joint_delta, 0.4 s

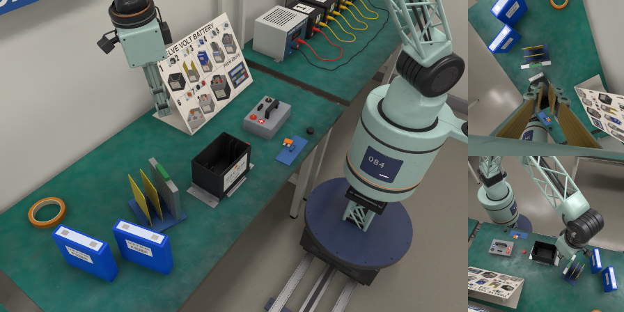R joints 36 35 80 -2 74 1, 676 -483 344, -14 5 -99, -58 -81 4, 16. Torso joints 56. Base. Camera 1181 75 932, -58 -38 -72, -58 81 3

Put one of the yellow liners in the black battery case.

R468468590474321850500
